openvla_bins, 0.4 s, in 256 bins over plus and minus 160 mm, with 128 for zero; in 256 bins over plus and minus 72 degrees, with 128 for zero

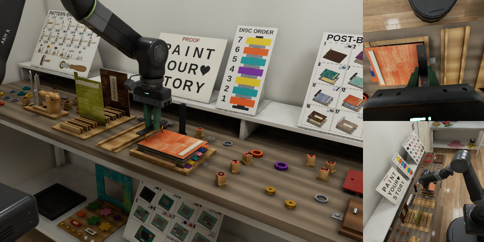R -89 12 1006, -2 93 37, -83 -23 51, 21. Base. Camera 462, 2 -93 -37

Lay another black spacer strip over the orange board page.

132 135 128 128 128 128 0 128 128 128
